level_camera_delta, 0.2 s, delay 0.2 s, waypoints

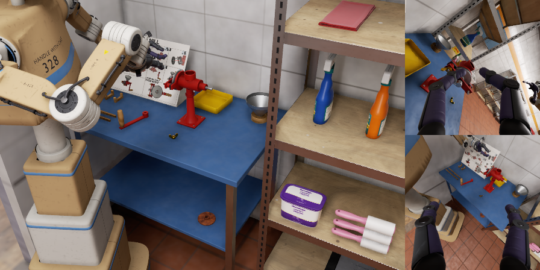R -213 599 1208, -12 63 77, 98 -7 20, 126, tips 0 -74 146, 0 74 147. L -199 817 1827, 85 3 -53, -23 -88 -41, 25, tips 0 21 146, 0 -20 146. Base. Camera 1104, -1 57 82, 100 2 0

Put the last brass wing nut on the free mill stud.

R499500500500500500500 L477533444496498525530t500515500i500484500 B500500500
